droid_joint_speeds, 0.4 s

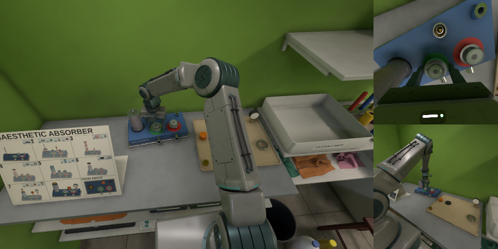R joints 3 52 37 85 -36 55 -121, 610 206 72, 0 0 -100, -24 -97 0, 64. Torso joints 592. Base. Camera 2 139 723, 67 -10 -73, -15 -99 0

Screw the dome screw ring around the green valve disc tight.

[-0.01, 0.00, -0.01, -0.01, 0.00, 0.01, 0.00, 0.78, 0.000, 0.000, 0.000, 0.000]
